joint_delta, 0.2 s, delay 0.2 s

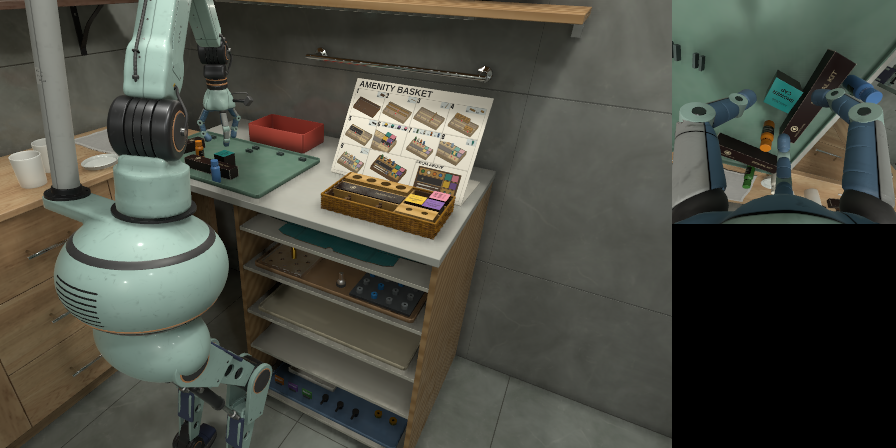R joints -27 22 109 -6 42 -143, 399 206 931, 0 0 -100, -99 11 0, 70, tips 0 -43 146, 37 21 147, -37 21 146. Torso joints 265. Base. Camera -613 -717 1390, 77 40 -50, 47 -88 2

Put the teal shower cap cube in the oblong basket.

R503544507494450501500t500500500i500501500m500500500
